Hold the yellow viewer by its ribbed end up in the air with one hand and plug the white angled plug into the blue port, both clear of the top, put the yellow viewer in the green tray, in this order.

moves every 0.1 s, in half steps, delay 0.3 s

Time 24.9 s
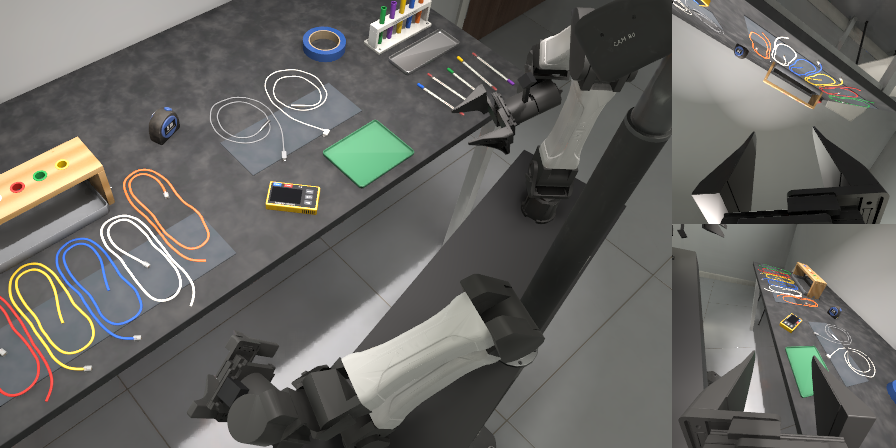C553 R581734485410538476468482593075 L476734351429526566447543427075

hold
R498506502506494498500 L492498504502502498500
R496516504518482497493 L481496511502506494497
R490526507532468494500 L471494527507512488500
R481538513549452491494 L459490550509522484494
R475546519563442491500 L452484572511530483500
R471550525569434492495 L449486593511534479496
R466554528573430492500 L452490616513536475500
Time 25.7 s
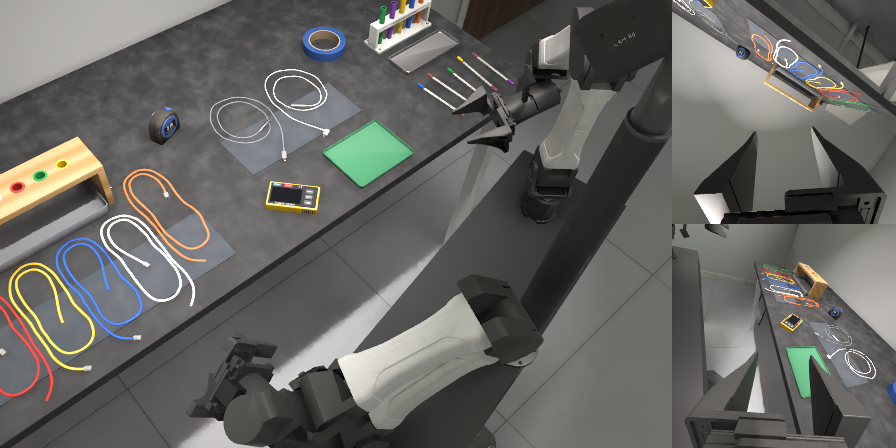C553 R581734485411538474465480592068 L476735353432527568447547429072

R462556534572430494494 L455492632516538471497
R456558538572428494500 L458494646516536471500
R452558542572430494494 L464492656516536469496
R448560545572430494500 L471492667516534469500
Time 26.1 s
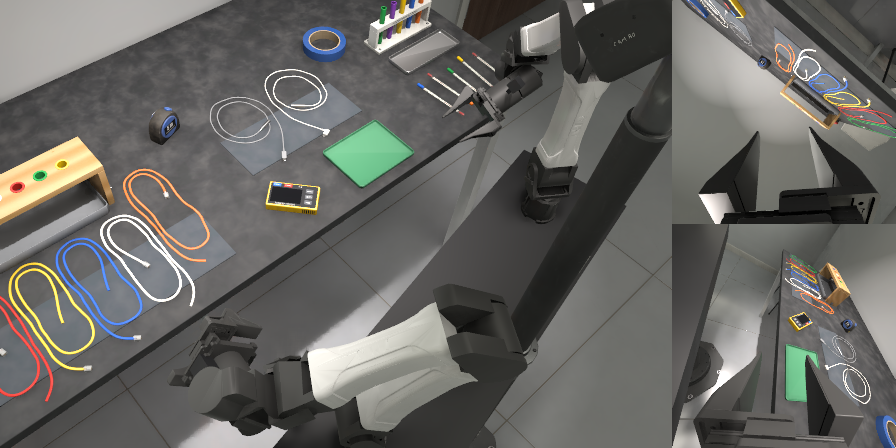C553 R577737486419546465446464576058 L473736363446529579442555440065

R441562549572430496494 L479492673516532469497
R435564555572430496500 L489492680516530469500
R429566562574430496495 L501494682516528467496
R422568568574432496500 L511496683514526467500
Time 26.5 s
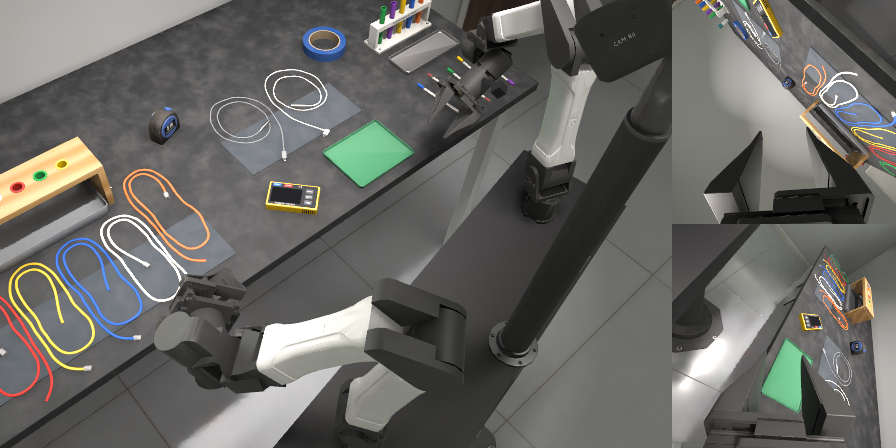C553 R570744491433561457425446539046 L471738385472532591442570458058

R418566572576432496494 L517498681514524465497
R414566578576434496500 L525502680514522465500
R410564579576434494493 L535506678514522465497
R401564585578436494500 L545504677516520465500
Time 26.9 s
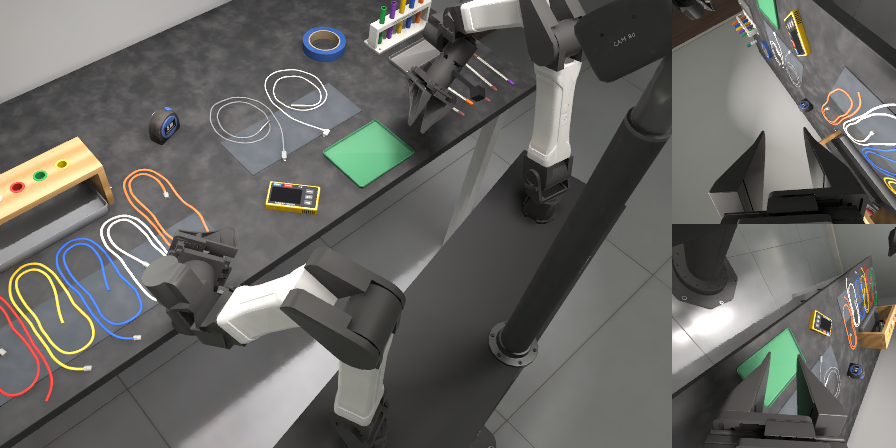C553 R561749496445572458420441504035 L473739406491530595447579470051

R395562587580438494500 L553502675516520465496
R387560590583440492500 L557504673516520463500
R381556590583442492500 L561506669516518459500
R373550592585446492500 L563510666516520457500
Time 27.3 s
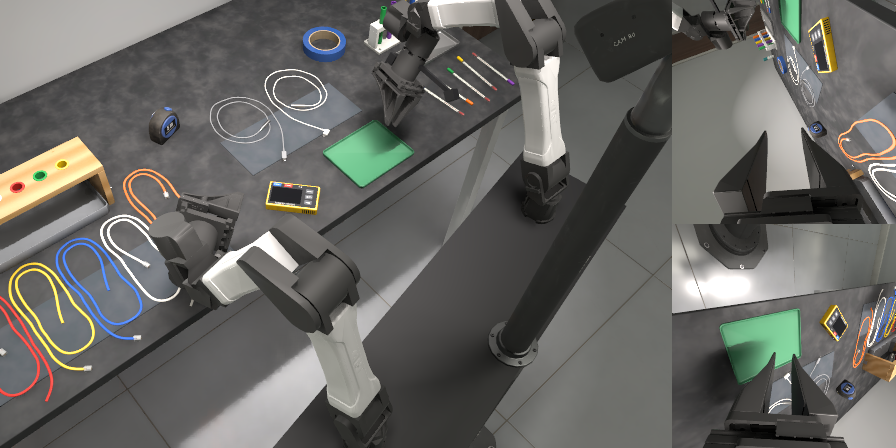C553 R549755504456583467424446465022 L478742429509527596458588479045

R365544591587448492497 L574516660518522453500
R365542583582454494497 L576522650516522453500
R370542573574460498500 L575528636516522453500
R397558553556470497500 L566530614512520457500
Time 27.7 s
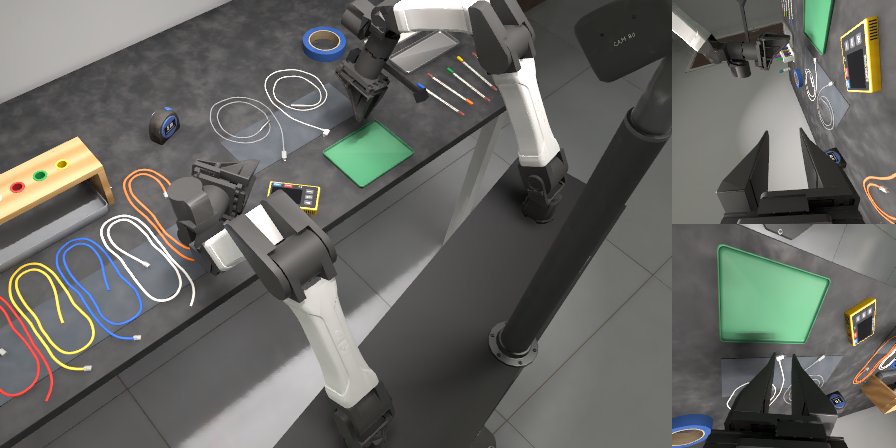C553 R532762514463592488439466428022 L488745454525518595473596489041

R438580529534480496500 L553530589510516464500
R473586513518488495500 L539528564507514472500
R498580502506494492500 L526522541505510480500
R506566498 L517518527
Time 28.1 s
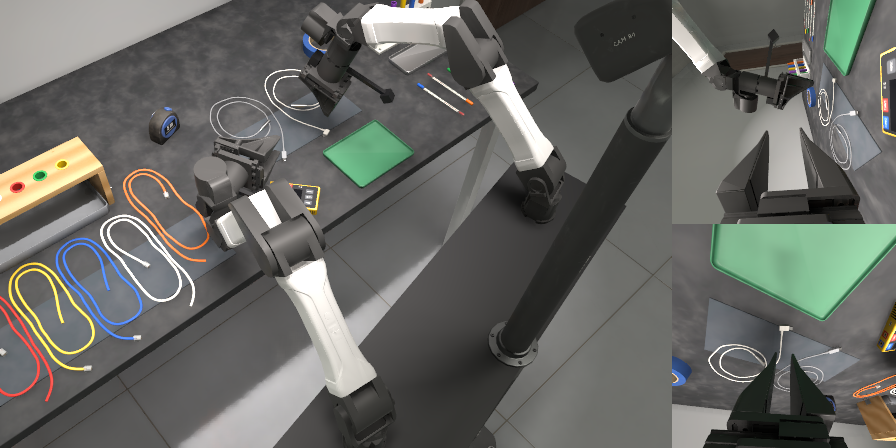C553 R516766521464593508453489412019 L497748472536508593488599496041

R510554495500498494500 L511514519
R510544495498498494500 L507514510502504496500
hold
L508518506500504498500
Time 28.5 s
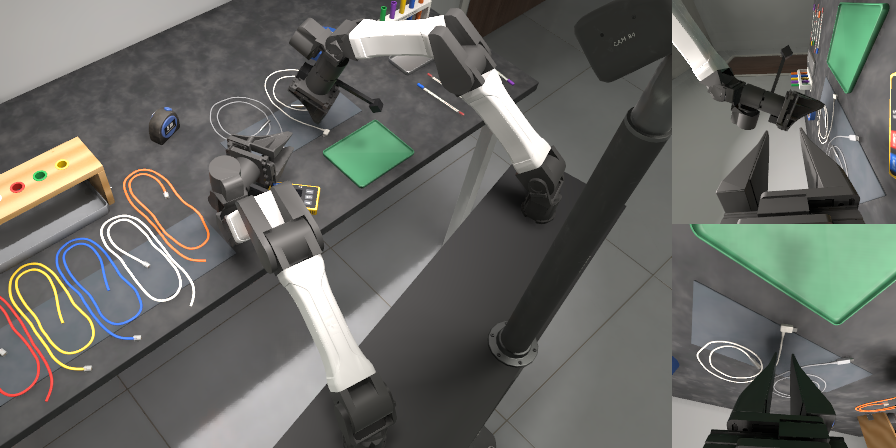C553 R511774523465592515458499409019 L503752482542500591502600500041

hold
hold
hold
hold
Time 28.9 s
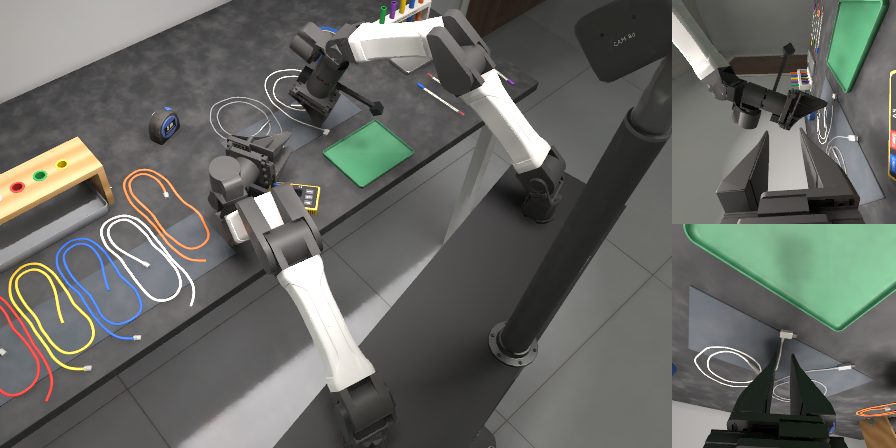C553 R512776523465593515458499409019 L503751483542497591504600502041

L508526502
hold
R500518506502502498500
R489504517508510502495
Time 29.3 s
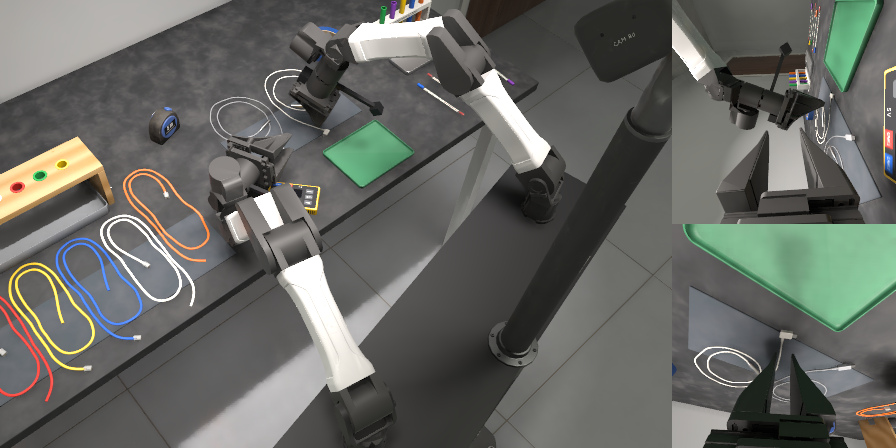C553 R512776523465593515458498409019 L503751483542496591504600503041

R493512518506512500500
R508536508502512494500
R516552501499510490500 L508526502
R518564495495508486500
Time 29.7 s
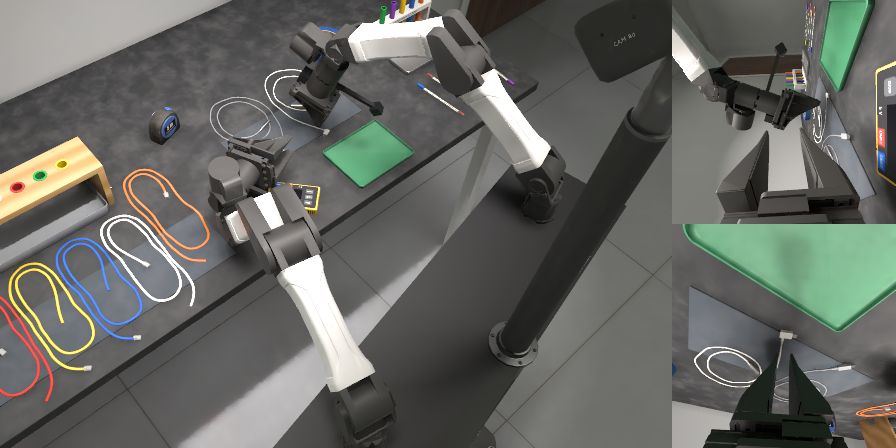C553 R512776523465593515458499409014 L503751483542495591504600503041

R522572491
R523572489493504486500
R518558491
R514544493496502492486
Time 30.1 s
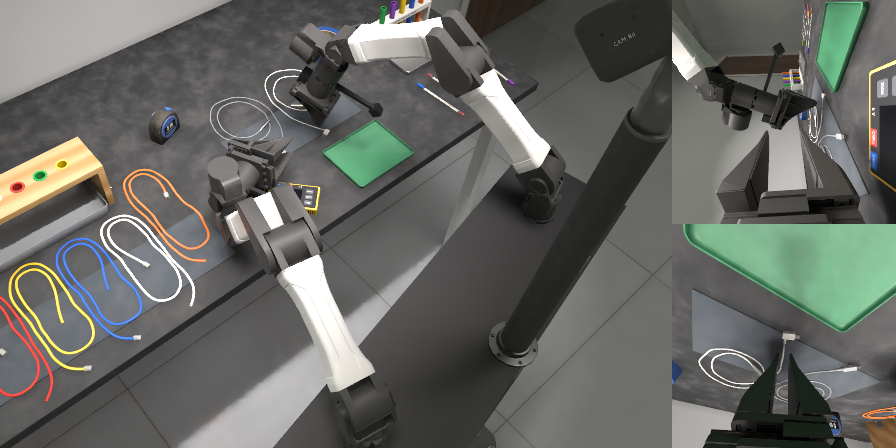C553 R512778524467593517455500411014 L503751483542495591503600504041

hold
hold
hold
hold
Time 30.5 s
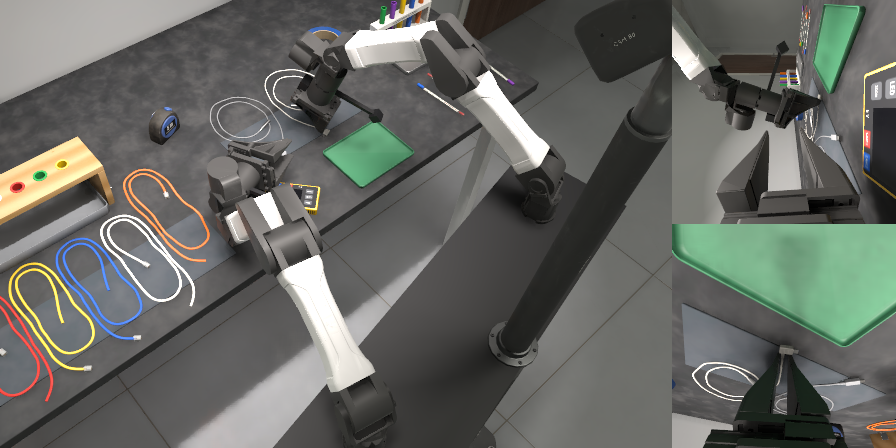C553 R513782523469594515454500411004 L503751483542495591503600504041

hold
hold
hold
R516534495 L508524504494504498490
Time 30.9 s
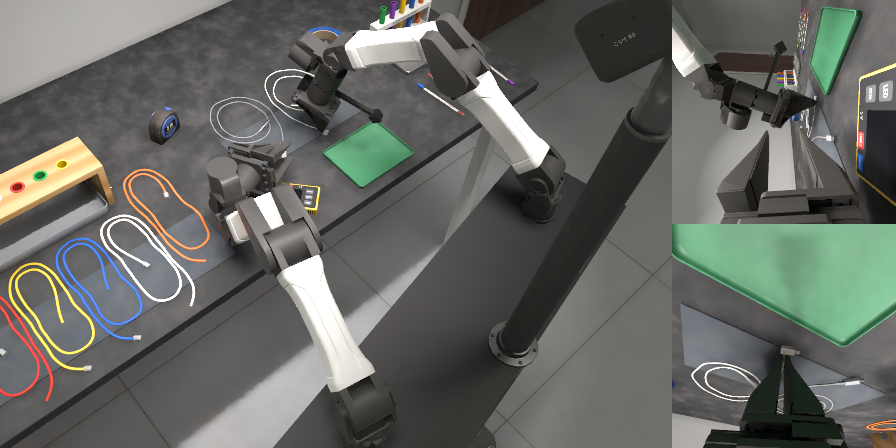C553 R513782523469594515454499411003 L503751483542496591503600503041

R514496495498504492500 L505532514492506494500
R512450493500510494500 L507540526489510489495
R515414481501520490500 L512544541489512487500
R518382467503534486500 L519544549487512487500
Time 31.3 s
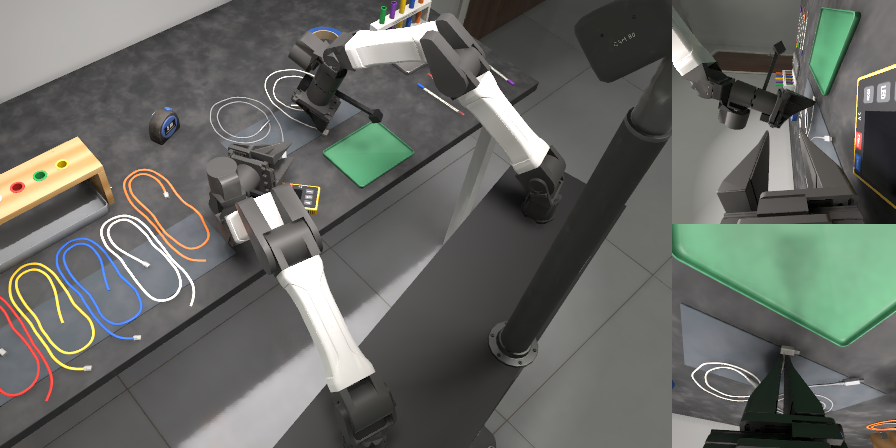C553 R513782523469594515454499411003 L503751483542496591504600502031

R509356450509546486500 L528540544489512489500
R493342434515554491500 L532532536
R484346423516554495500 L531524524492510494500
R484364419516552497500 L523520515
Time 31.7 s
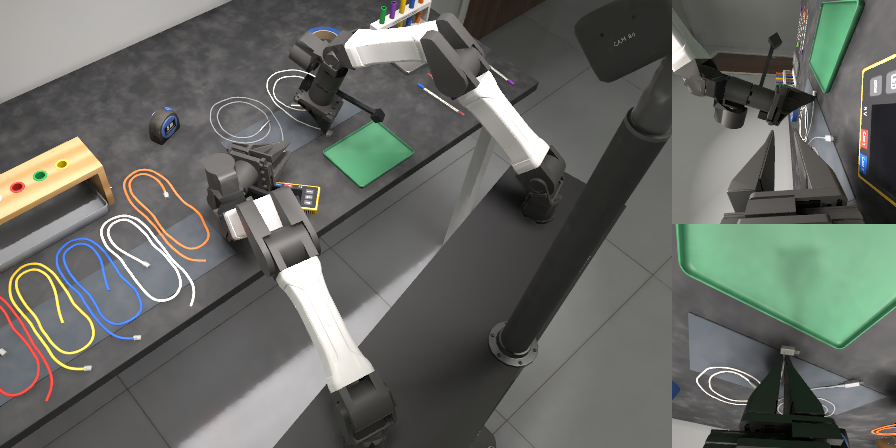C553 R516780521475596515450500413003 L503753487544495590505600503026

R492392429514544497500
R499416444510536499500
R502432462510528499500
R501442476508520502500
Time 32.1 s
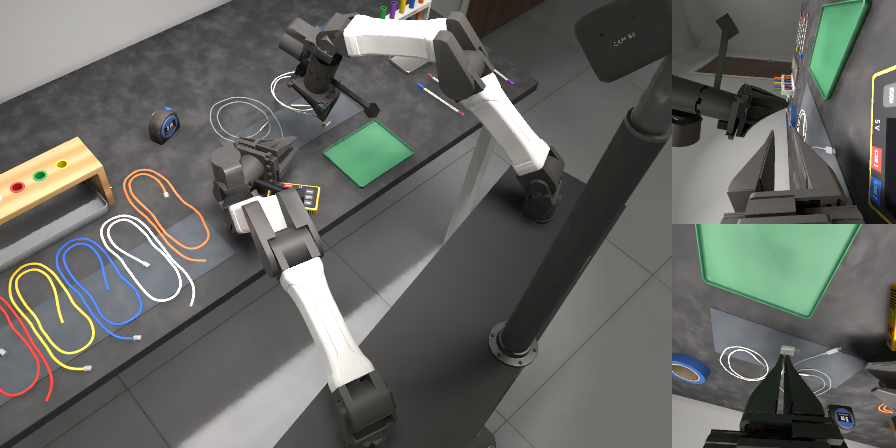C553 R512763513480595524436506424003 L506754491547496588506600501026

R497446488
R492450494
hold
hold
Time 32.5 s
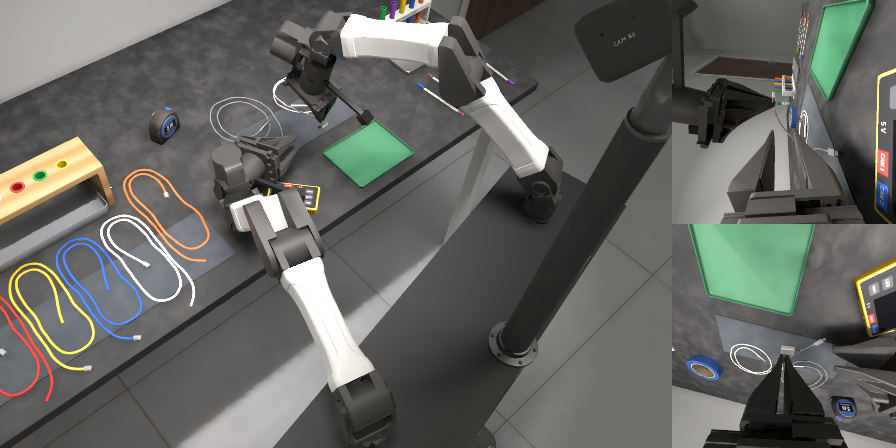C553 R512757506485595528427509432003 L506753492547496588506600501026

R492466496506502506500
hold
R496472496
hold
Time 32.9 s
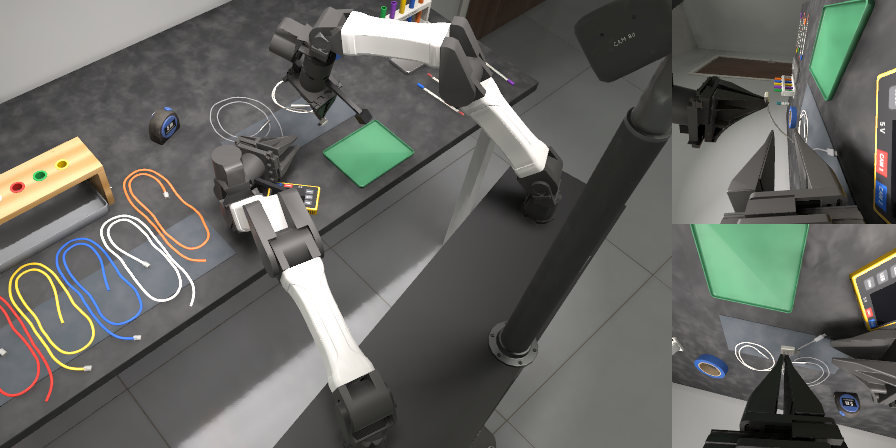C553 R511754505486594530425510435003 L506754492547496588507600501026

hold
R494476500506504506500 L514486499508500502500
R492478500508508508500 L524454497520496507500
R492478500509510511500 L540440494530496510500
R492478500509512511500 L557434489534496510500
R494476498511512513500 L562428495
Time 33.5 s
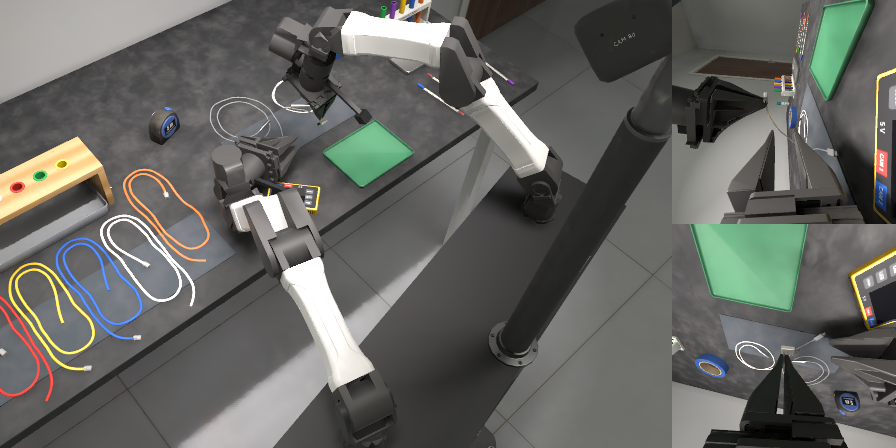C553 R511754505486594531424510435003 L506754492547496588506600501026

R492474498511512513500 L558420505
R492472498511510513500 L543414516
R492472498511510513500 L527416525520498505500
R492472498511510513500 L515424525516498503500
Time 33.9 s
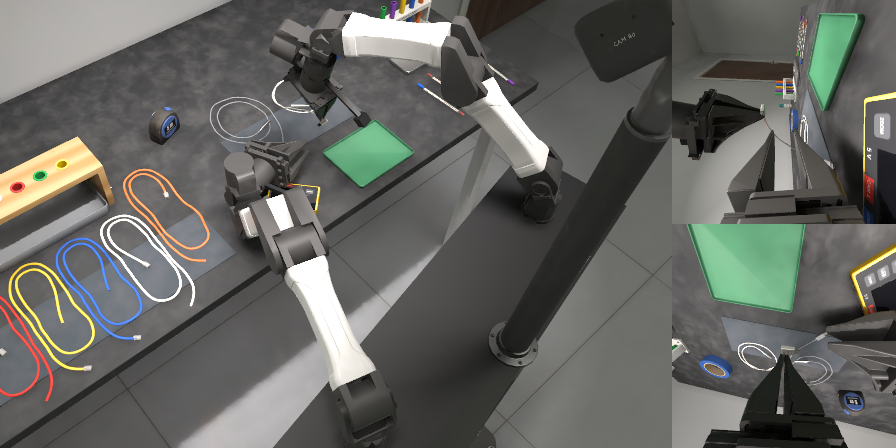C553 R511754505486593533422510439003 L513754491547492588504600507026

R494474498509510511500 L509434524
R494476498 L505438520
R494476498
R494478496
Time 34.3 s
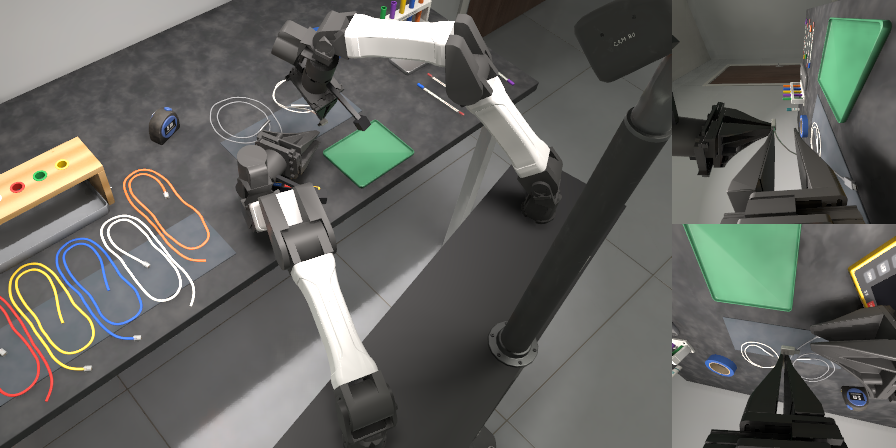C553 R512754505486592536419510442003 L517748492548487587502599513026

R496478496506504508500
R496478494 L501460510506500500500
hold
hold
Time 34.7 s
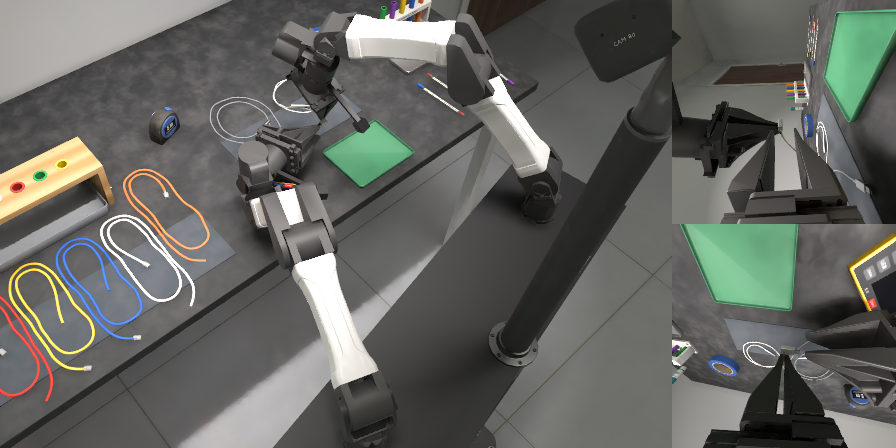C553 R512754505486592537418510444003 L517746494547486587502599515026

hold
hold
hold
hold
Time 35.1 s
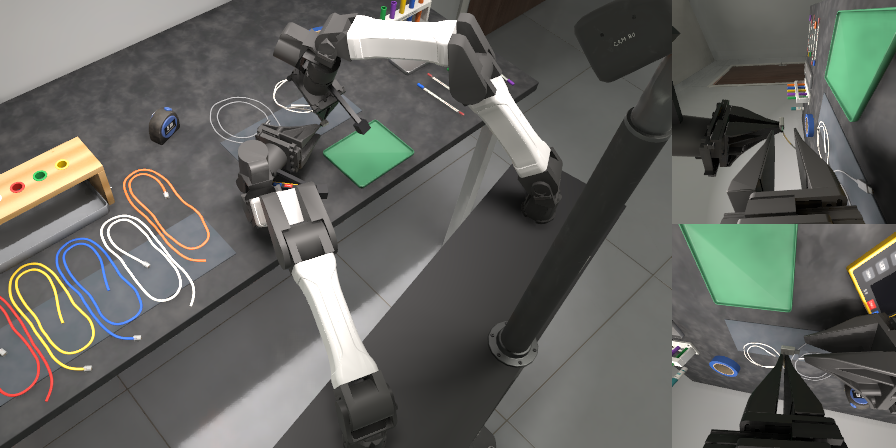C553 R512754504486592537417510444003 L517745494547485587502599516026

R494490494498500504500 L504482504502500500500
R495500488492498504500 L502494500
R493502484490496503500 L500488498504498498500
R493502482488496505500 L498480496506496496500
R493502484 L500484496504498496500
L502490496502500498500
L502494496
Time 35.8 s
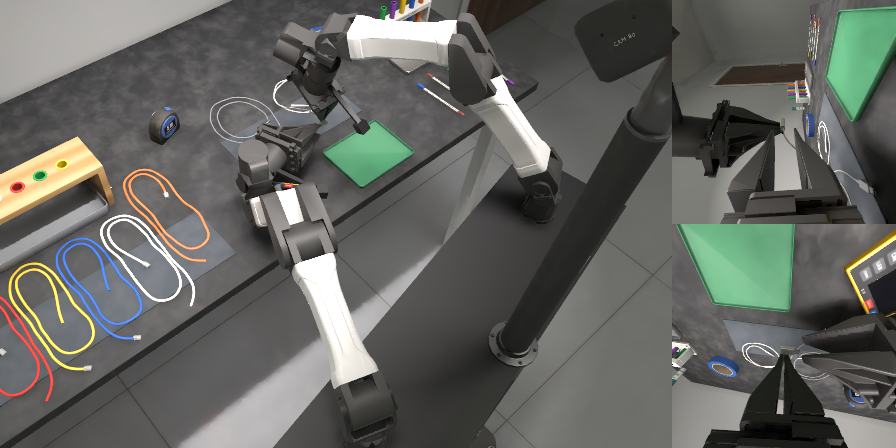C553 R512754503485592536418508444003 L517746494547485587501599516026

L502494498
hold
L502494498500500500474
hold
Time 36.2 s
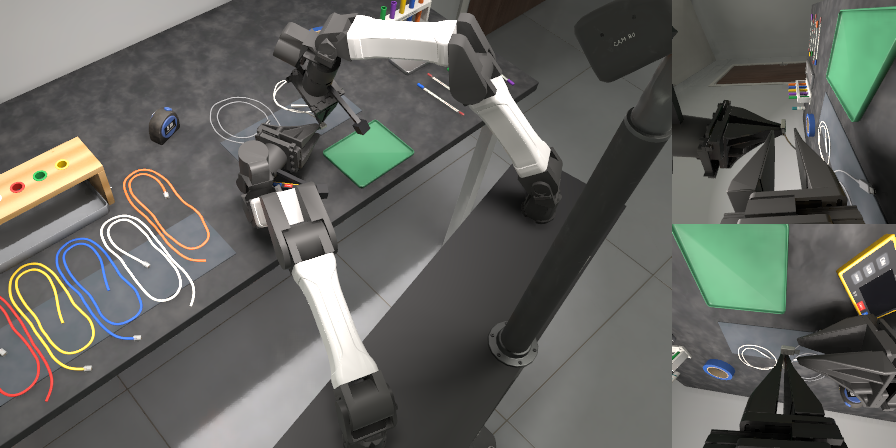C553 R511754502484593533418506443003 L517745494547484587502599517026

hold
hold
hold
hold
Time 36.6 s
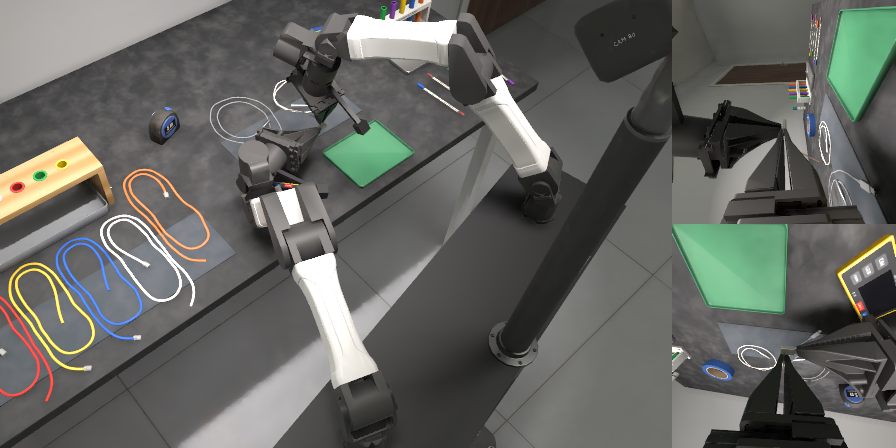C553 R511754502484593533418506443003 L517745494547484587502599517002

hold
hold
hold
hold
R498498496498500502520
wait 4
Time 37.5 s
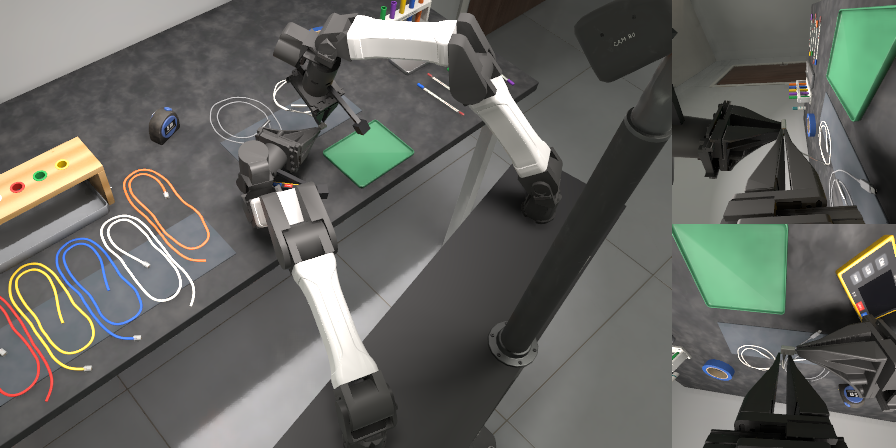C553 R511754502484593533418506443010 L517745494547484587501599517002

hold
R497486490496498506500
R491464478489498515500
R485450475480496531500
R475440483471492553500
R473436487460490572500
R472438493451488586500
R478442497447486589500
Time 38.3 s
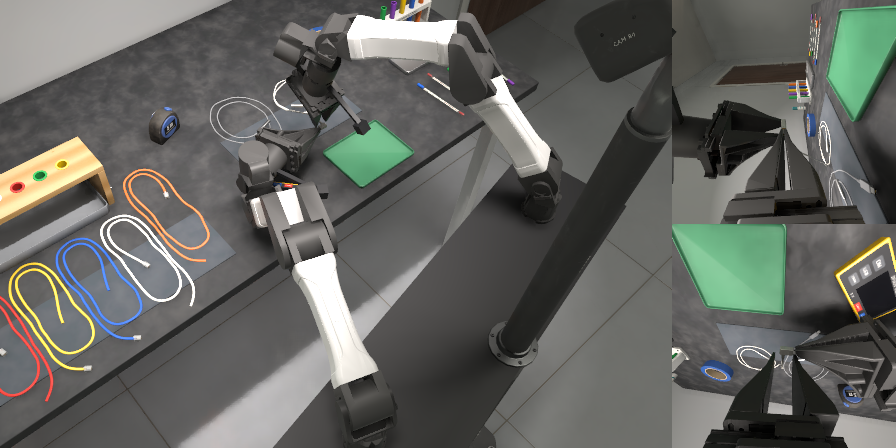C553 R511754502483593531418504443023 L517745494547484587502599517002

R482448499445488589500
R486452497445488587500
R488452495447488585500
R490448493447488585500
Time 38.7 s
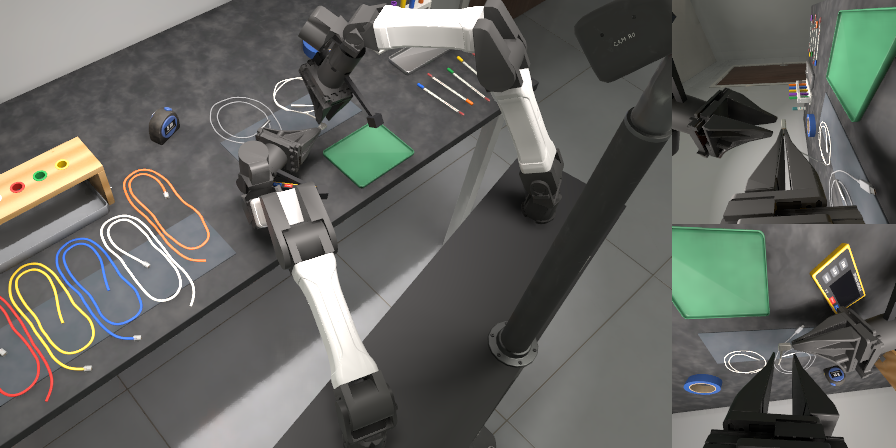C553 R513750500461591515421475445023 L517745493547484587502599517002

R494440496449488587500
R500448500449488587500
R504466504447488585500
R510476505446486583500
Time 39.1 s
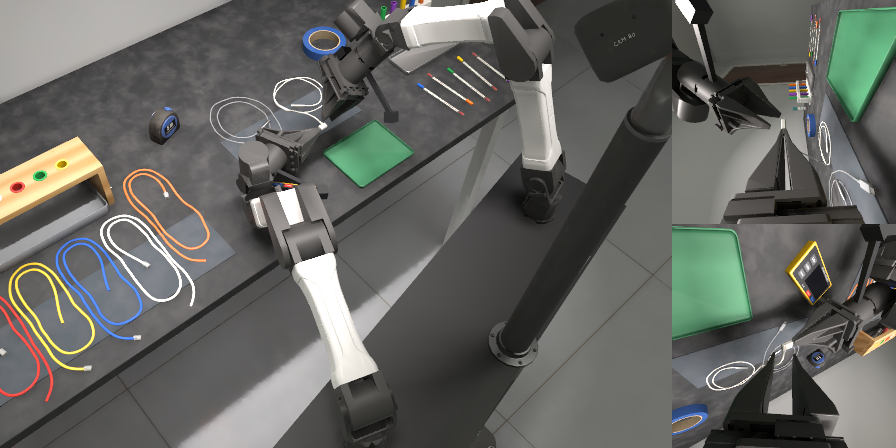C553 R515749501436577494434441454023 L517745493547484587502599517002

R514478505448486581500
R520490501450484576500
R528498493452486568500
R531500490457488558500
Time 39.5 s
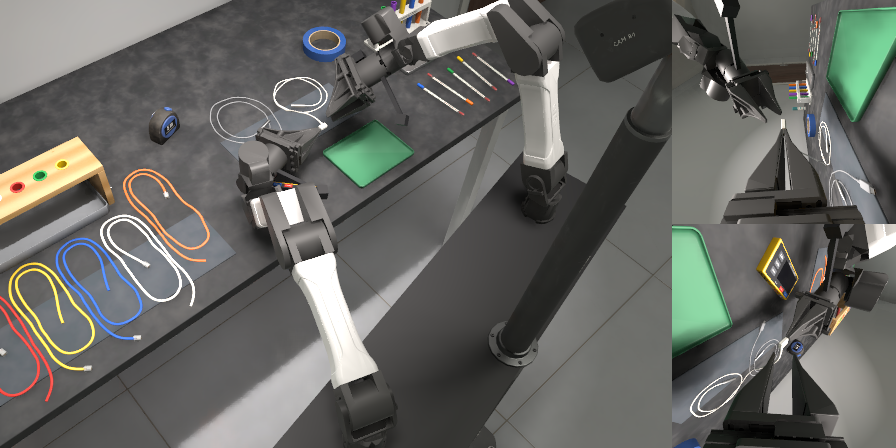C553 R517748502416550479456415470023 L517745493547484587502599517002

R524502491462494544500
R511504491470496532500
R487504489481500519500
R475504489487500511500
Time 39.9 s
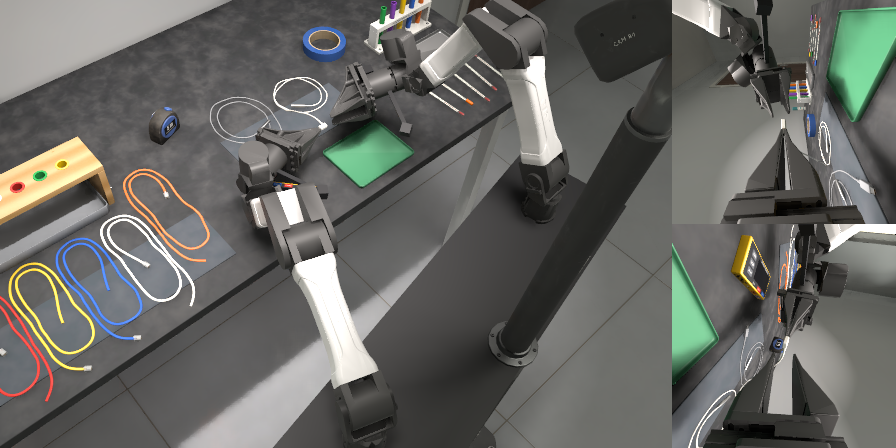C553 R520752503407521470481402492023 L517745493547484587502599517002

R473504489494500506500
R474502491498498502500
hold
hold
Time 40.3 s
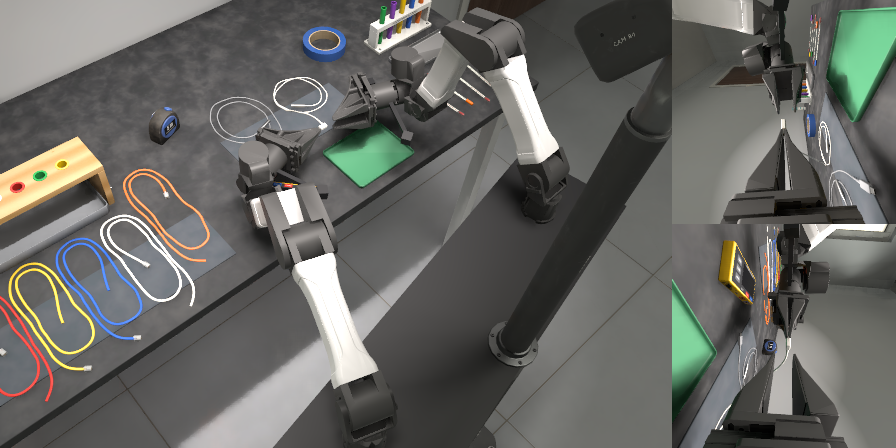C553 R520754502406507467491400504023 L518745493547484587502599517002

hold
R492506502
hold
hold
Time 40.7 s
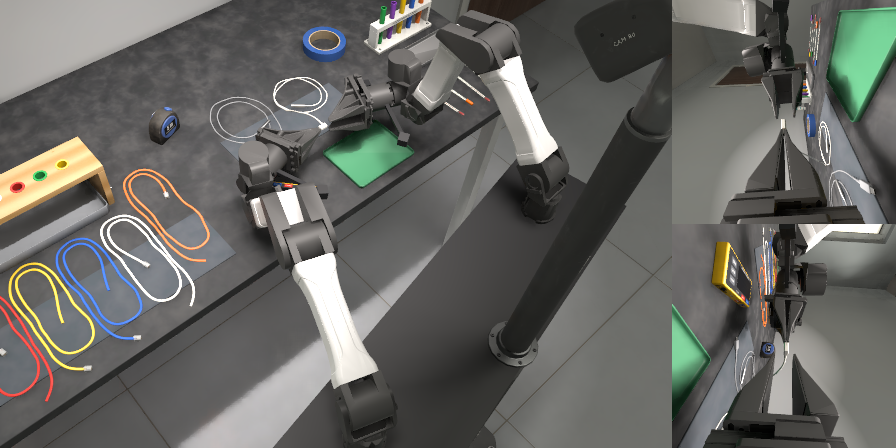C553 R518754501406506466492400505023 L517745493547484587502599517002

hold
R484502495502502502500 L502498498502500502500
R479498489506502502500 L500502498502498504500
R473498485512504505500 L500502498504498506500
R473500483516502507500 L500504498
R477498487
R484496495510504505500 L502502498
R488494499506504504500
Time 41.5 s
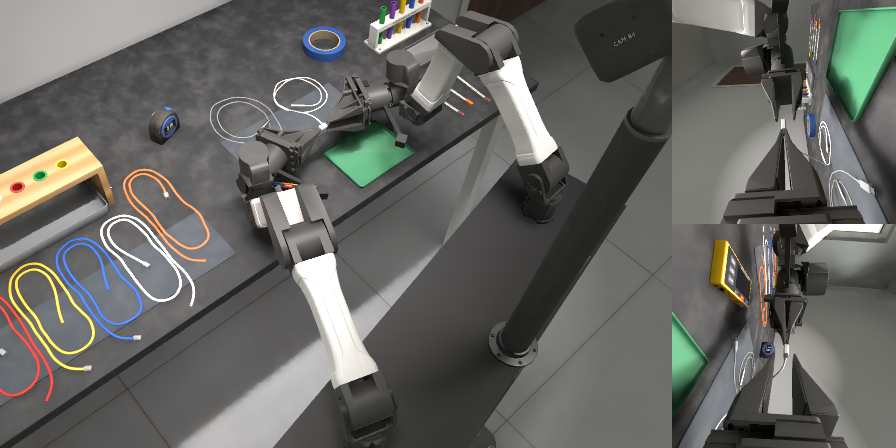C553 R517754499406506467492400504023 L517746493547484587501598517002

hold
hold
R494492498504500504476
R494494498
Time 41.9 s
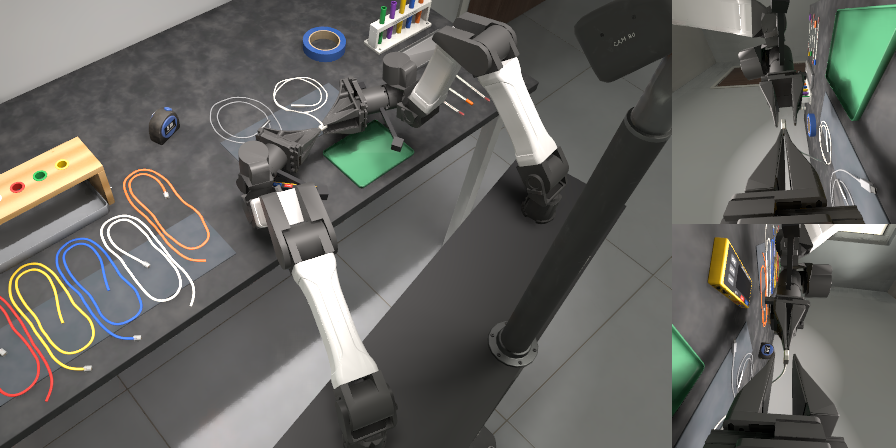C553 R515754498406506468493400501023 L517746493547484587500598518002

hold
R494496498502500502500 L500498498502500502500
hold
hold
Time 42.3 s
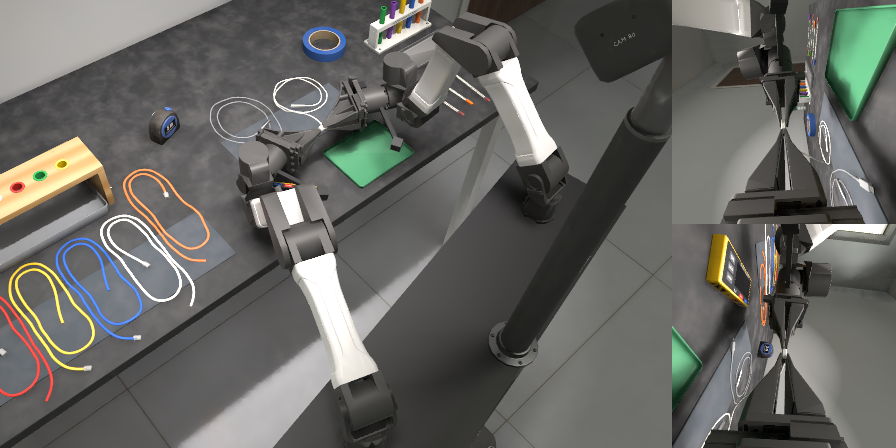C553 R515754499405506468494400501006 L518746493547484587499598518002

hold
hold
hold
hold
L502498498502500502522
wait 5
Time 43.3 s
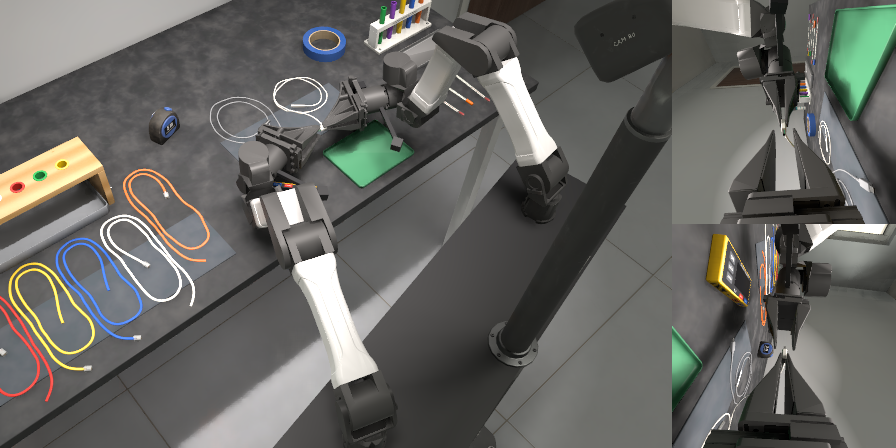C553 R515754499405506468494400501005 L517746493547484587499598518024

R496496498 L492498492500498502500
R500498500500500500500 L477498481494496500500
R508494500502498502500 L457500482480488493506
R520484505506498504500 L434496499463474486500
R530480508508498506500 L417476524447458483507
R534480506 L411454551435444485500
R536478508 L423450560425436488507
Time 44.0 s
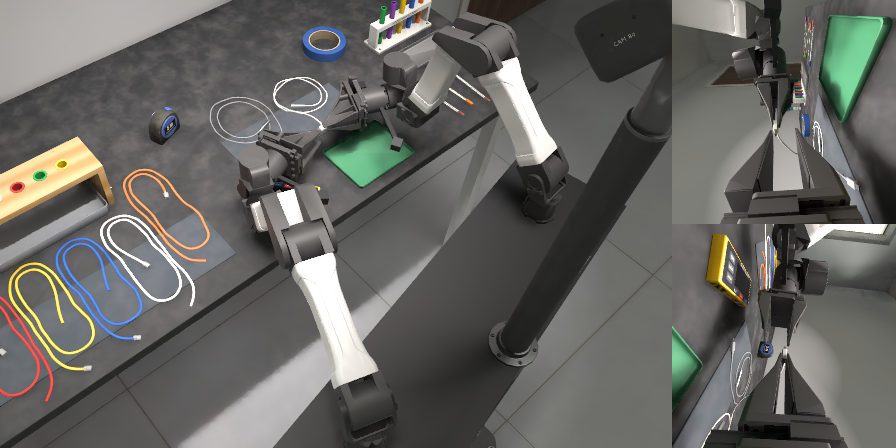C553 R515754499405506468494400501005 L517749492546487588501599515030

R528474509508500506500 L439466551418434494500
R520472507 L450498529412434501507
L468528508409438507500
L481552485407442515507
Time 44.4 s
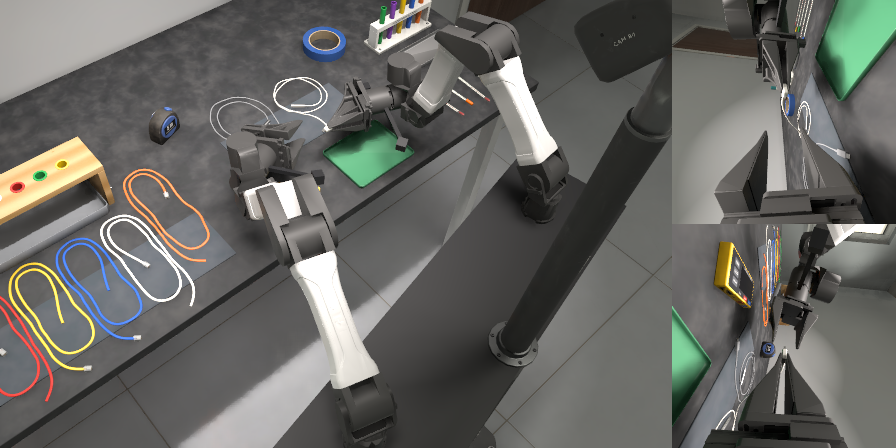C553 R518754500405506468493400502005 L507744496529507596509599491044

L490562461407448521500
L491564443408452529506
R506482502 L492556427412456537500
L494558414414462546506
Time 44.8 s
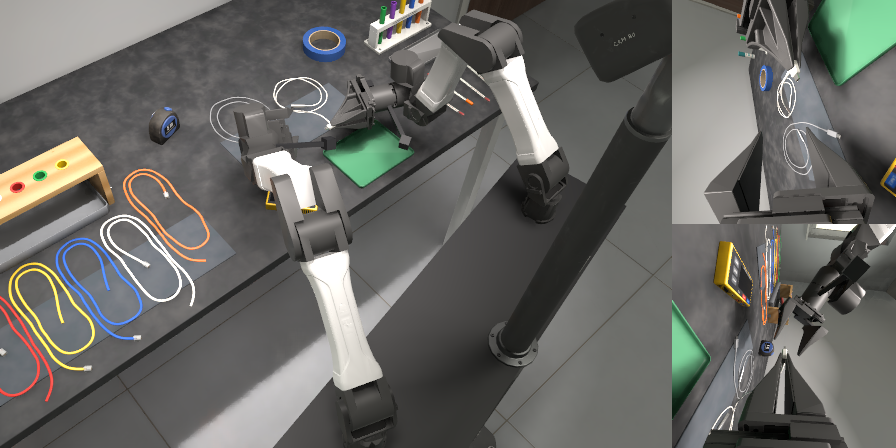C553 R519753500405506468494400501005 L503743500508534594514593465058

L497572402411468553500
L500574394413474560504
L500562392415480564500
L498546392420486568500
